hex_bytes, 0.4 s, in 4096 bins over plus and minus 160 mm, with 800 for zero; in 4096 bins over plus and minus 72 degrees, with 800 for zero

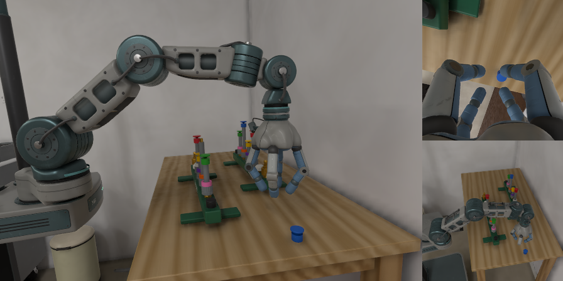R 144 205 536, -1 100 0, 93 1 -37, 42, tips 0 -30 157, 31 0 158, 0 31 158, -31 0 157. Base. Camera 1150, -1 16 99, 100 6 0

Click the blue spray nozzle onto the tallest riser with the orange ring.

77C9FEAA5800800800BCD800800800800800800800800800800800800800800800
